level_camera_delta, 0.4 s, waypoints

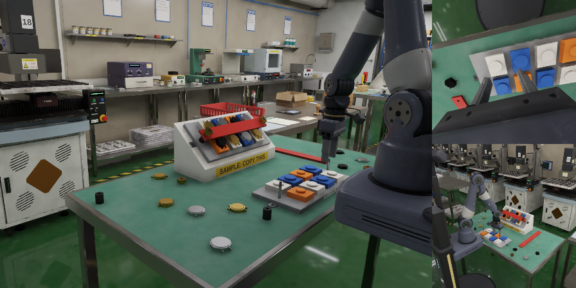R 368 309 1015, -1 100 1, -62 0 -79, 57. Base. Camera 404, 1 27 96, 100 -3 0

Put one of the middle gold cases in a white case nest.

R342477466501469502500 B500500500
